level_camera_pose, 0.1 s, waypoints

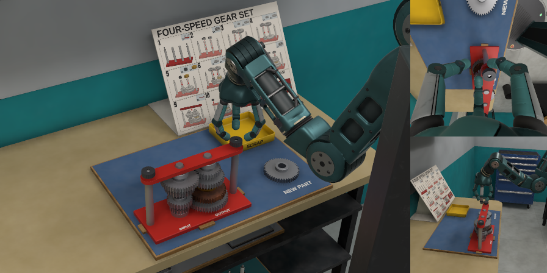R 90 806 1169, -1 100 0, 2 0 -100, 38, tips 0 -27 152, 24 14 152, -23 13 152. Base. Camera 989, 1 58 82, 100 -2 0
R522702542499600500502500400038t500500500i500500500m500500500 B500500500

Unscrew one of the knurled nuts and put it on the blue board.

R522702542500600500503500400037i498499499
